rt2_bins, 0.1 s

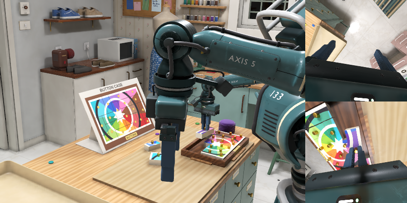R 294 -541 972, 0 1 -100, 86 -51 -1, 10. L 372 451 1290, 0 0 -100, 0 100 0, 110. Base. Camera 328 1016 1569, 13 -95 -30, -99 -15 2

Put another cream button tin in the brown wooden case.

0 128 122 123 128 128 132 254 128 128 128 128 128 128 0 128 128 128
